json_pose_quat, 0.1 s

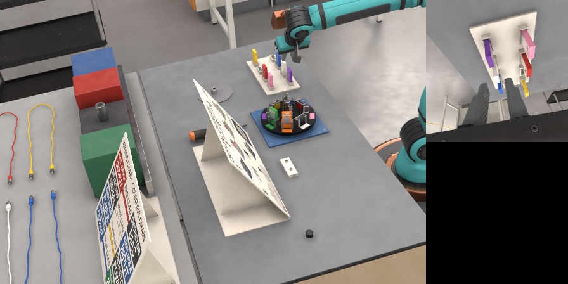R 544 -98 993, 16 -51 -84, 96 29 0, 25. Camera 632 1678 2041, 10 -78 -62, -99 -3 -12
{"arm": {"position": [0.544, -0.098, 0.993], "rotation": [0.225, 0.574, 0.770, -0.166], "gripper": 0.025}}

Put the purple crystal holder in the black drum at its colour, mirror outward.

{"arm": {"position": [0.541, -0.108, 0.964], "rotation": [0.230, 0.575, 0.767, -0.171]}}
